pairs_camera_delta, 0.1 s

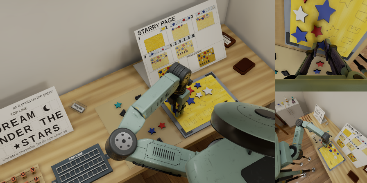R 169 79 1510, 5 59 80, 73 53 -43, 22. Base. Camera 2147, -5 -60 -80

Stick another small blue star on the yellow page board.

position x=+0 y=+0 z=+1 rotation rx=-0.1 ry=+0.0 rz=+0.0 grip=+17
